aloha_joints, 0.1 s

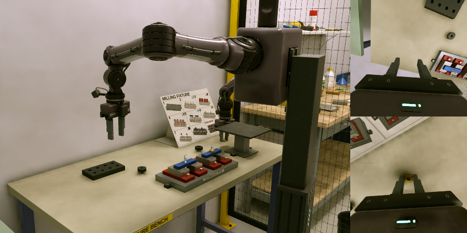R joints 73 63 -121 71 -43 6 134, 418 -486 863, 0 0 -100, -51 -86 0, 24. L joints 115 67 -125 98 -77 8 120, 462 390 1109, 0 0 -100, 0 -100 0, 48. Torso joints 907. Base. Camera -382 1336 1500, 51 -82 -25, -85 -53 1
[2.011, 1.162, -2.183, 1.717, -1.343, 0.134, 2.087, 0.44, 1.272, 1.095, -2.113, 1.244, -0.755, 0.104, 2.345, 0.22, 0.907, 0.000, 0.000, 0.000]

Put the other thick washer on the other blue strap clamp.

[2.011, 1.163, -2.183, 1.718, -1.343, 0.133, 2.087, 0.44, 1.295, 1.118, -2.108, 1.274, -0.778, 0.093, 2.341, 0.00, 0.907, 0.000, 0.000, 0.000]
